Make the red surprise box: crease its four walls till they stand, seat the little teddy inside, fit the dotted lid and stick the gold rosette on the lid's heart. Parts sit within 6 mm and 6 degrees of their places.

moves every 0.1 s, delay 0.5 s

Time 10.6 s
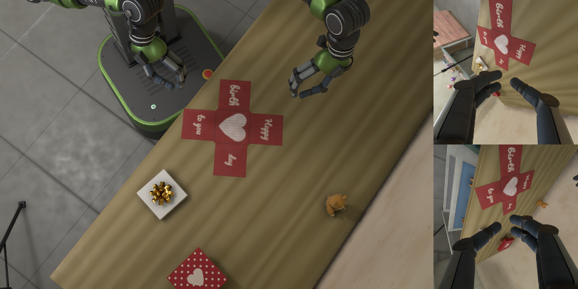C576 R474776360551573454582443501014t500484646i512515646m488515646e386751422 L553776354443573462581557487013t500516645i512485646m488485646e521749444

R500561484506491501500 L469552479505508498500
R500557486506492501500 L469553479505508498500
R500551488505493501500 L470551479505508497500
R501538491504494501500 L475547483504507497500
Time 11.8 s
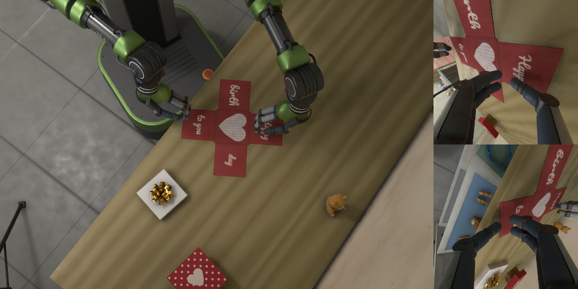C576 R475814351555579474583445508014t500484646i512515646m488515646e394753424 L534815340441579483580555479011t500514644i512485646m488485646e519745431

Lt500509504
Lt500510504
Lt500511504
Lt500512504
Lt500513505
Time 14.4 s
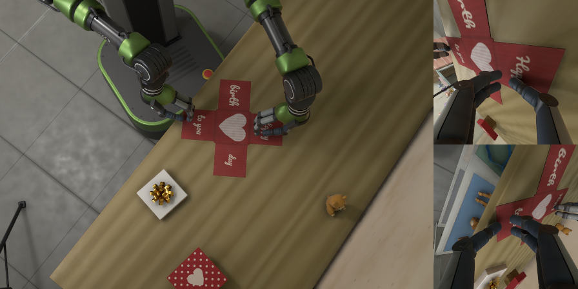C576 R478814351555579474583445508016t500482646i512515646m488515646e396754421 L534815340441579483581555478011t500514645i512485646m488485646e519745431

R521466497t500508498
R528464497500500502500t500510497 Lt500525504
R536467497t500510497
R543471496500500500500t500510498
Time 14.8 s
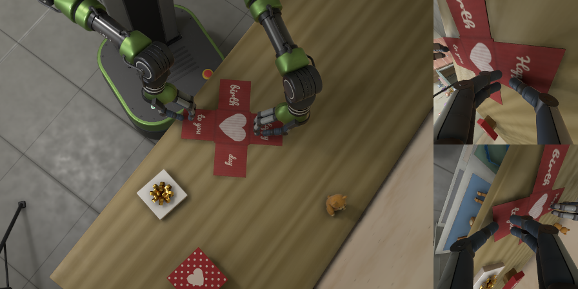C576 R479810351555580474583445508020t500478647i512515646m488515646e397754420 L534815340441579483581555478012t500515645i512485646m488485646e519745431

R547479496500500499500t500507499
R549486496500500497500t500503500 Lt500525505
R544495497501499494500t500500501
R535504496504498492500t500498501
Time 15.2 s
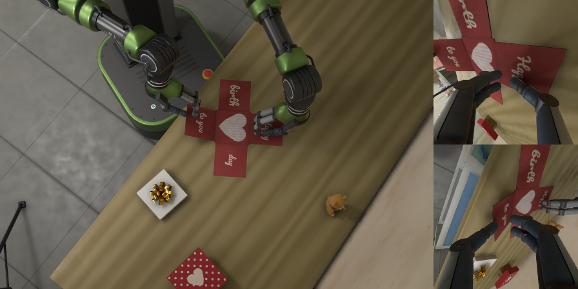C576 R484799350552581474585448508017t500481646i512515646m488515646e403755415 L533814340442579483581555478013t500516645i512485646m488485646e519745431

R525510496507498490500t500497501 Lt500526505
R520513495508498489500t500497500 Lt500527505
R520519494509498487500t500497500
R523528495510498485500t500497500
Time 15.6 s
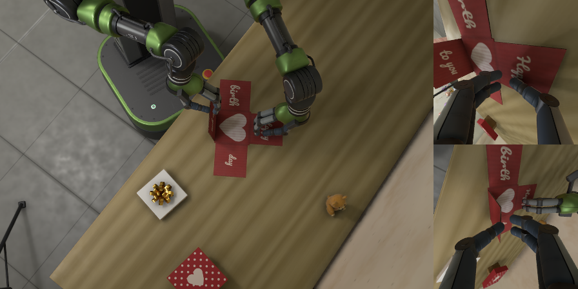C576 R502792349554580474583446508008t500490644i512515646m488515646e414755408 L534815340441579483581555478012t500515645i512485646m488485646e519745431

R522535495511498486500t500497501
R518537496511499491500t500497501 Lt500527505
R513533497509500495500
R509528498507500498500t500498501
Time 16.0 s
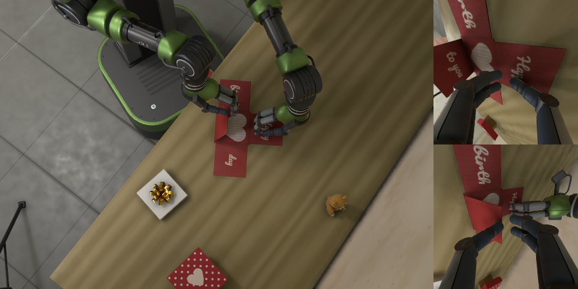C576 R510796347565574482576435505012t500486645i512515646m488515646e417755405 L534815340441579483581555478012t500515645i512485646m488485646e519745431

R505520499
hold
hold
Rt500497501 Lt500527505
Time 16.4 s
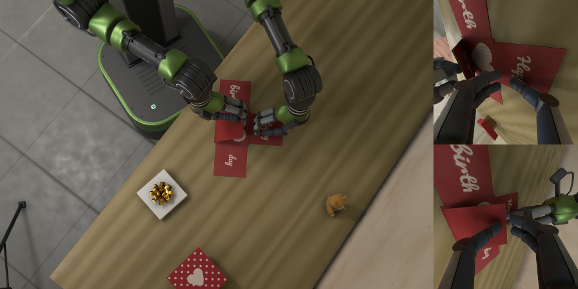C576 R517806346573567491567426498014t500484645i512515646m488515646e420754402 L534815340441579483581555478013t500515645i512485646m488485646e519745431

hold
Rt500496501
Rt500495501
Lt500527505
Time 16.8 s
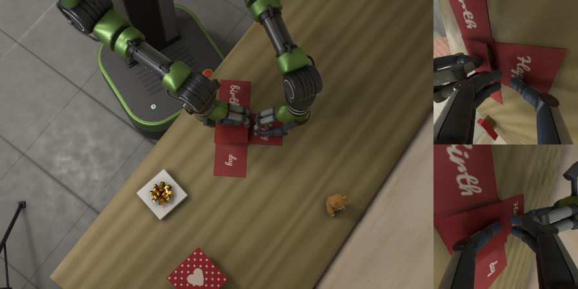C576 R518812346574566494566425495013t500485645i512515646m488515646e421754401 L534814340441579483581555478013t500516645i512485646m488485646e519745431

Rt500495502
Rt500494502
hold
Rt500494502
hold
hold
Rt500493502
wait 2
Lt500528505
Rt500493502
Rt500493503
hold
R499499500t500492503
R497494500500499501500
R494486501497499501500
R491477502493500501500t500495501 Lt500528504
R486468503490500502500t500499500
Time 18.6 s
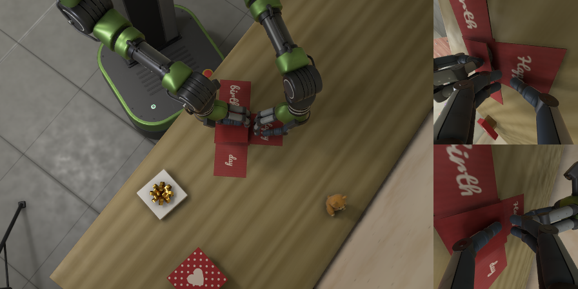C576 R518812346575566494566425495013t500485646i512515646m488515646e421754401 L533814340441579483581555478013t500516646i512485646m488485646e519745431

R481464504488500504500t500501499
R473468504488501508500t500505498
R469477504489502513500t500505498
R473491503492503516500 Lt500529504
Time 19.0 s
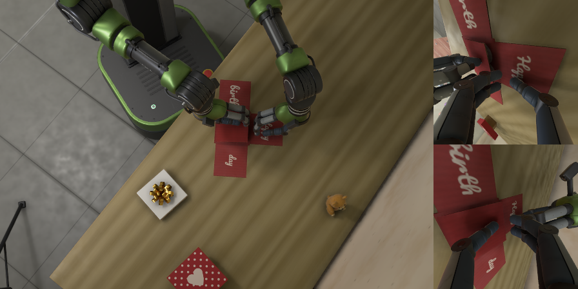C576 R517808346574567492567426497020t500478648i512515646m488515646e419754402 L534814340441579483580555478013t500515646i512485646m488485646e519745431

R478504502495503517500t500503499
R481510499496503512500
R480511497496502507500t500501500
R483508498
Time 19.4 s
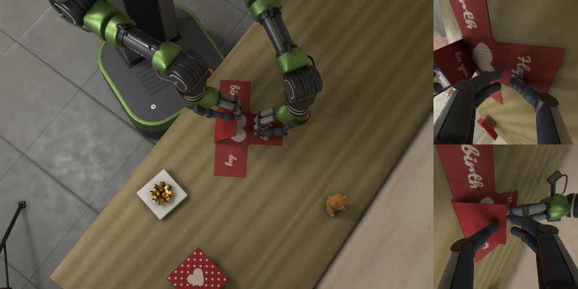C576 R508797347568571482573432507017t500481646i512515646m488515646e413755407 L534814340441579483581555478013t500516646i512485646m488485646e519745431

R488503499498500500500
R495493501
R499483503499500498500
R501479507500501497500
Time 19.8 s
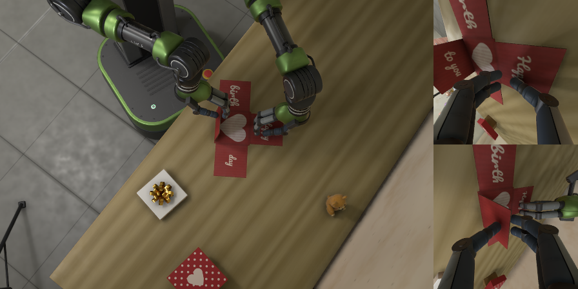C576 R500799347556579475583444508014t500484645i512515646m488515646e412755408 L534814340441579483580555478013t500516646i512485646m488485646e519745431

R500481511502504497500
R497487517504509497500
R494494523505514497500
R495500529507518497500
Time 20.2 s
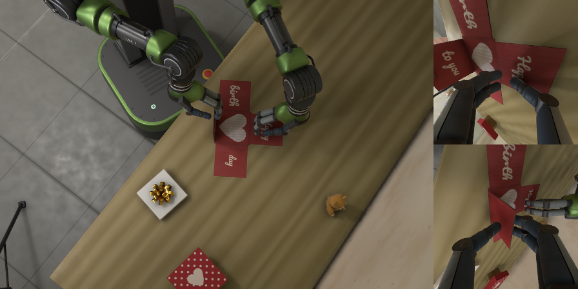C576 R498796348557578474582444509014t500484646i512515646m488515646e409755410 L534814340441579483581555478013t500516646i512485646m488485646e519745431

R497503532508520497500
R504506534508522497500
R510508533508522497500
R514512527509521496500
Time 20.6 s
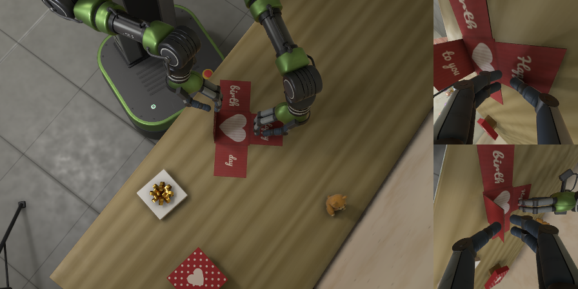C576 R496792354556577471580440497014t500484646i512515646m488515646e407755412 L534814340441579483581555478013t500516646i512485646m488485646e519745431

R515514519510521495500 L500507502
R515516510510520494500 L497502502t500529503
R514517504511520493500 L495497503
R514518498511520492500 L497491504
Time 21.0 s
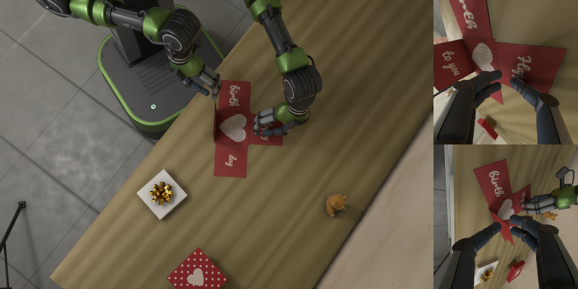C576 R497794364552578465575439475014t500484646i512515646m488515646e404755413 L534814340441579483581555478013t500516646i512485646m488485646e519745431

R513518495511519492500 L503488507
R513518493511519492500 L517491514t500517502
R513517493511519492500 L530496522t500508501
R512517494511519492500 L540501527t500499501
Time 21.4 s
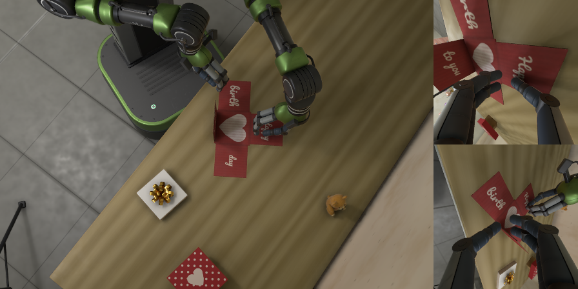C576 R503799369548579461560439448014t500484646i512515646m488515646e406755411 L532813340441579483581555478020t500523647i512485646m488485646e518745431

R512518494511518492500 L542504527t500494500
R510519495509516493500 L535506520t500491500
R508520496507513494500 L525507511t500490499
R504518499505509496500 L514505504t500486497
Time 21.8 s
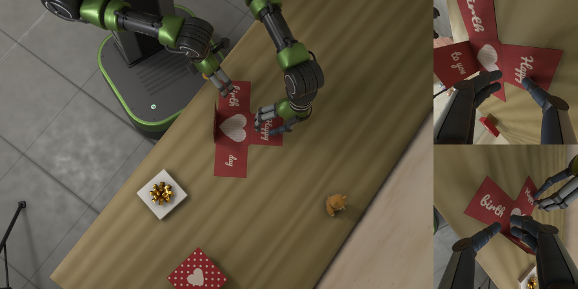C576 R507806366546580461540442429014t500484646i512515646m488515646e409755410 L539810344441579483581555479035t500538649i512485646m488485646e519746434

R501516501 Lt500487497
R499510501
R498505501500500499500 Lt500496499
R498504501
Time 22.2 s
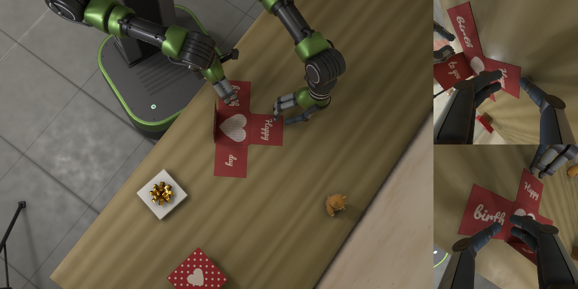C576 R510812364545580460523447418014t500484646i512515646m488515646e411755409 L549812350441579483580555478026t500528649i512485646m488485646e523746436

Rt500496501
Rt500495502
Rt500494502
Rt500493503
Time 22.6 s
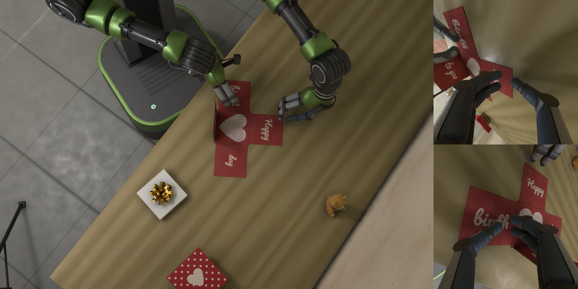C576 R511815365545580461518449416011t500487644i512515646m488515646e411755409 L551813350441579483581555479013t500516646i512485646m488485646e524746436

Rt500492503
L500500499
Rt500491503
hold
Rt500490503
Rt500489504
hold
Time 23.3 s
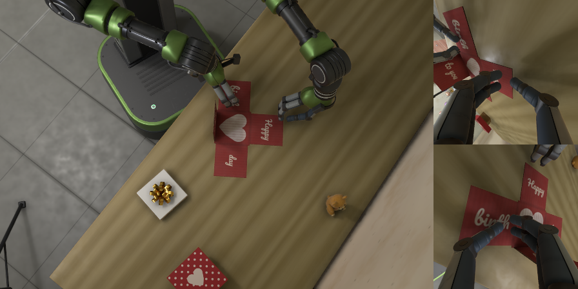C576 R511815365546580461518448416011t500487644i512515646m488515646e411755409 L551813350441579483581555479013t500516646i512485646m488485646e524746436

Rt500488504
L498502501
Rt500488504 L496506502
Rt500487504 L494508502
L493506502500499500500
Rt500487504 L492503501
Rt500486503 L491502502
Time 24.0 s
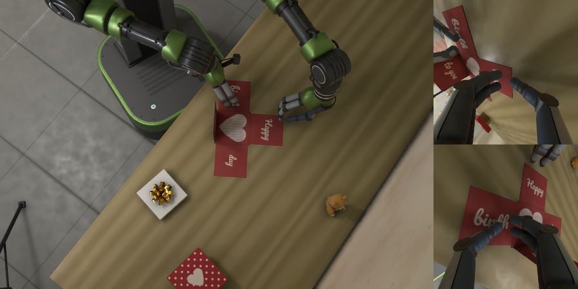C576 R511815364546580461518448416012t500486645i512515646m488515646e411755409 L551813350441579483581555479013t500516646i512485646m488485646e524746435

Rt500486503 L492500501t500503500
Rt500486504 L493497501t500503501
Rt500485504 L494495501
L495492501
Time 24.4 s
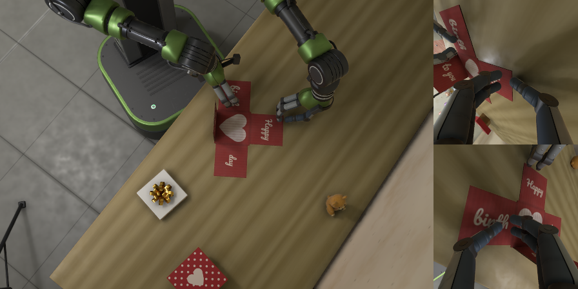C576 R511815364546580460518448416012t500486645i512515646m488515646e411755409 L549815350441579483581555479012t500514645i512485646m488485646e523746436

Rt500485504 L494488501t500498500
L493483500
Rt500484504 L490477501t500495499
L485472501t500493498
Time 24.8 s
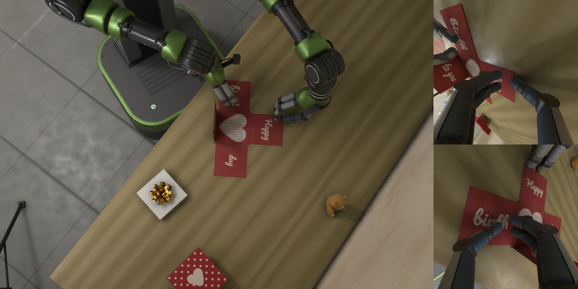C576 R511815364546580460518448416013t500485645i512515646m488515646e411755409 L548814350442579482581555479016t500519646i512485646m488485646e522747437

L478468501t500492497
Rt500483504 L471467502t500490497
L464470503501501503500t500490497
L458474504501502505500t500491498
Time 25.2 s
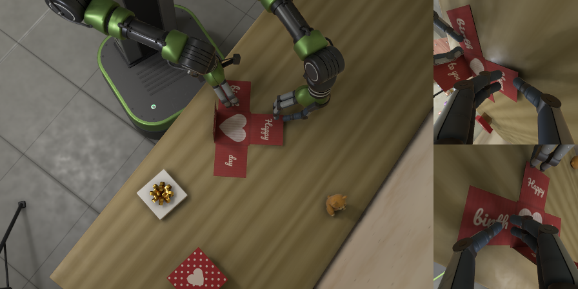C576 R511815364546580460518448416013t500485645i512515646m488515646e411755409 L547810351442580482581555479019t500522647i512485646m488485646e521748438

R499505501 L454480501501502506500t500495499
Rt500483504 L451487497501502508500
L450498490504502509500t500501501
L451510485509503511500t500502501
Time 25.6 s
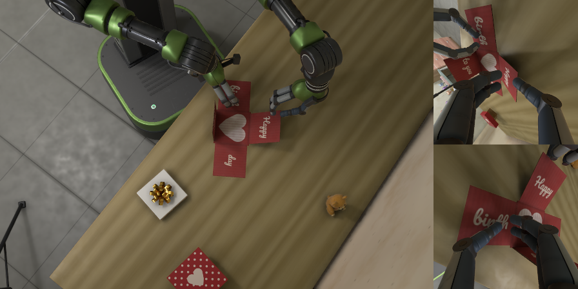C576 R511815364546580460518448416013t500485645i512515646m488515646e411755409 L540798351442580482581554479013t500515645i512485646m488485646e517749441

L456522481513503511500t500503501
Rt500483504 L462531480515502511500t500503501
Rt500482505 L470535481514501509500t500504501
L478536484513500505500t500503501
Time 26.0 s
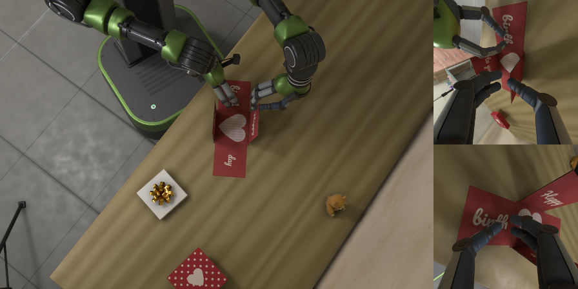C576 R511815364546580460518448416014t500484645i512515646m488515646e411755409 L523793350436575485577560479008t500511644i512485646m488485646e513750442

Rm500502501 L485533489510500502500t500504502
Rm500503501 L491528494507500500500
L495519498t500503501
L498510500
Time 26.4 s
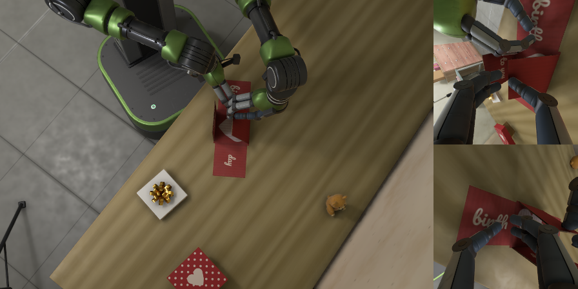C576 R511815364546580460518448416012t500485645i512515646m488513646e411755409 L510802344427568498568572488010t500513644i512485646m488485646e514745430

hold
hold
Rt500482504 Lt500505502
Lt500506502
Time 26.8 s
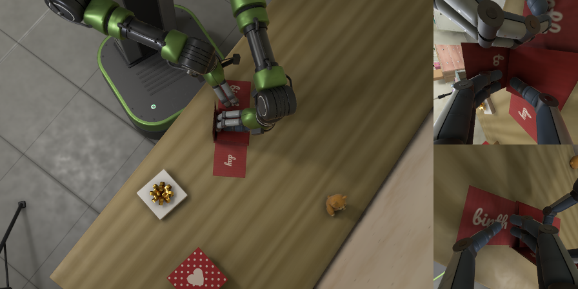C576 R511814364546580460518448416014t500484646i512515646m488515646e411755409 L505812341426567505566575495013t500516646i512485646m488485646e515740420

R499505501
R500501499 Lt500507502
R501496496
R502490496t500483503 Lt500508503
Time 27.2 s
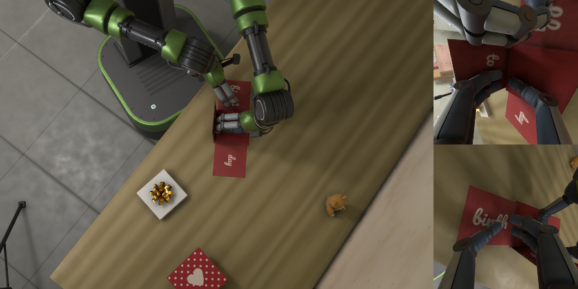C576 R511814364546580460518448416014t500484646i512515646m488515647e411755409 L506812341426567505567574495011t500513645i512485646m488485646e515739420

R504487498500500499500 Lt500509503
R511490505502500496500t500492501
R520496510503500492500t500502499 Lt500510503
R529502516505500488500t500513497
R535506519506500485500t500514497 Lt500511503
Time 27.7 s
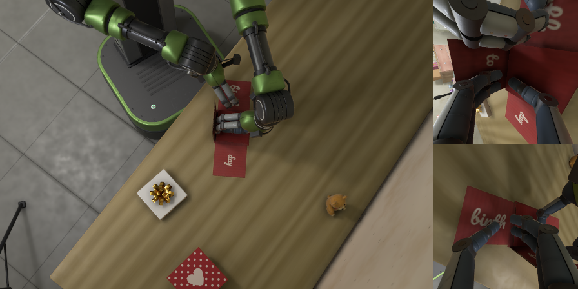C576 R511812363546580461518448416025t500473649i512515646m488515647e412755409 L506812341426567505567574495011t500513645i512485646m488485646e515740420

R533508518506500486500t500511497
R526510514505500489500 Lt500512503
R514512508
R506513504t500501500
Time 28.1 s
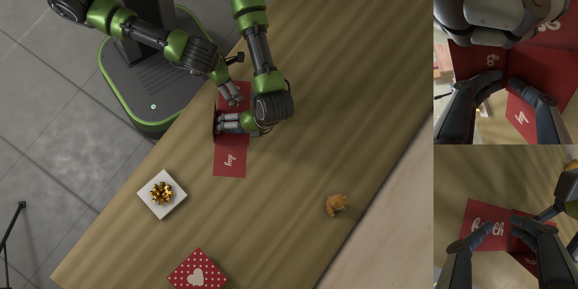C576 R519811366553577464513450414023t500476647i512515646m488515647e413755408 L506812341426567505567574495011t500514645i512485646m488485646e515740420

R499510502 L499501501t500513503
R496505502500499499500
R490504503500497501500 L500502501t500513503
R483503506499494502500 Lt500512503
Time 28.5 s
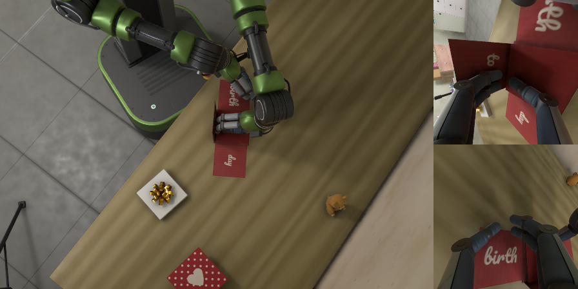C576 R527814370561572467507453412015t500483645i512515646m488515647e416755408 L505812341426567505567574495012t500514645i512485646m488485646e514740420

R474502510497489505500t500496502
R466502513495484506500t500495502 Lt500513504
R461501513494480508500t500494502
R458502511493479508500t500493502
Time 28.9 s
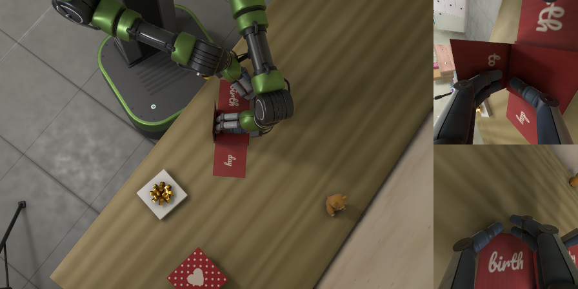C576 R527816371563571468508453412011t500487644i512515646m488515647e415755408 L505812341426567505567574495013t500516645i512485646m488485646e514739420

R456502507493478508500
R456502503493478507500t500492502
R456501499493478507500
R457500496492479507500t500492502
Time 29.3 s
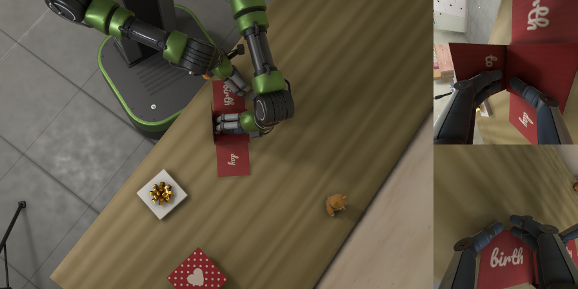C576 R518816375564573475524450416011t500487644i512515646m488515647e409755410 L505812341426567505567574495013t500516645i512485646m488485646e515739420

R458500492492479507500t500492503
R459499488491479506500t500492503
R460500484491478506500
R462501482491478505500t500493502
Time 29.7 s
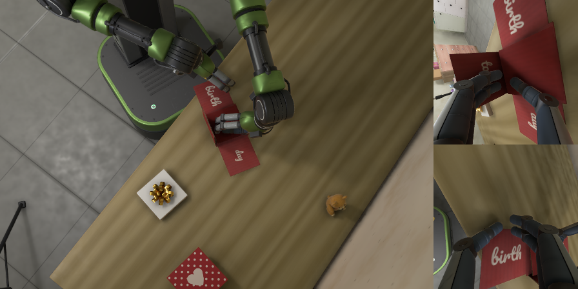C576 R503815377563576486550446432013t500486645i512515646m488515647e402755414 L505812341426567505566575495014t500516646i512485646m488485646e515739420

R464501478491478505500
R466501475491479504500 Lt500511502
R468501472490479504500t500495501
R471502469490479503500
